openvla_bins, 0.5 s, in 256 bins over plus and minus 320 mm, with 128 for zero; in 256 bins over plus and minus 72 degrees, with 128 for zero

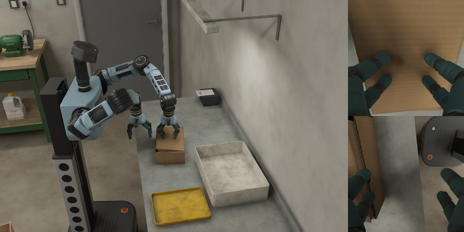R -183 99 1894, 10 84 54, -100 9 4, 92, tips 19 -54 131, 19 54 131, -19 54 131, -19 -54 131. L -29 104 1923, 0 85 53, 100 0 0, 44, tips 19 32 131, 19 -28 131, -19 -29 131, -19 32 131. Base. Camera 1222, -2 -85 -53

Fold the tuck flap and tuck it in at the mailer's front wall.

128 128 128 128 128 128 211 128 128 128 128 128 128 128 128 128 128 128 128 129 122 124 127 126 130 137 128 127 128 128 129 128 128 129 128 128 128 128 128 128 128
